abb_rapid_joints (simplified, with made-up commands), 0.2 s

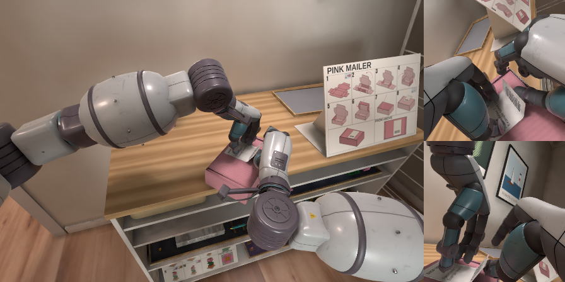R joints 84 46 -85 135 -32 -100 104, 675 -113 119, 82 -1 -57, 53 -35 77, 17, tips 22 31 153, 23 83 155, 9 54 93. L joints 100 33 -71 112 57 -73 36, 699 -52 96, 0 0 -100, -77 64 0, 36, tips 21 -30 153, 30 -86 154, 6 -86 154. Torso joints 412. Base. Head 4 41. Camera 229 6 512, 75 5 -66, 7 -100 0
T_ROB_R: MoveAbsJ [84.4,45.9,-85.0,134.6,-32.3,-99.5,104.3], v10, fine, tool0;
T_ROB_R: g_MoveTo 17.3;
T_ROB_R: Set_thumb [21.6,30.7,153.2];
T_ROB_R: Set_index [23.2,82.6,154.7];
T_ROB_R: Set_middle [8.8,54.2,92.6];
T_ROB_L: MoveAbsJ [99.8,33.3,-71.0,112.0,56.7,-72.6,35.7], v10, fine, tool0;
T_ROB_L: g_MoveTo 35.5;
T_ROB_L: Set_thumb [21.5,-30.1,153.1];
T_ROB_L: Set_index [29.5,-86.2,154.1];
T_ROB_L: Set_middle [5.8,-85.9,154.2];
Set_torso [412.0];
Set_base [0.0,0.0,0.0];
Set_head [4.1,41.0];

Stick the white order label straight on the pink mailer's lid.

T_ROB_R: MoveAbsJ [84.4,45.7,-84.8,134.4,-32.3,-100.0,104.1], v10, fine, tool0;
T_ROB_R: g_MoveTo 17.1;
T_ROB_R: Set_thumb [21.7,30.8,153.2];
T_ROB_R: Set_index [23.1,82.5,154.7];
T_ROB_R: Set_middle [8.8,54.0,92.9];
T_ROB_L: MoveAbsJ [100.2,32.8,-72.4,111.8,55.4,-72.2,36.9], v50, fine, tool0;
T_ROB_L: g_MoveTo 36.2;
T_ROB_L: Set_thumb [21.5,-29.3,152.6];
T_ROB_L: Set_middle [5.9,-86.0,154.2];
Set_torso [410.9];
Set_base [0.1,0.1,0.0];
Set_head [4.2,41.0];
